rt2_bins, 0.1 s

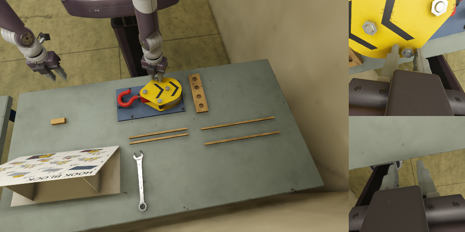R 266 -326 146, -1 0 -100, -1 -100 0, 35. L 305 80 100, 0 0 -100, -45 -89 0, 29. Base. Camera 812 81 816, -39 6 -92, 16 99 0

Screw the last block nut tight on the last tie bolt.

0 128 128 128 128 128 128 160 128 128 127 128 128 173 177 128 128 128
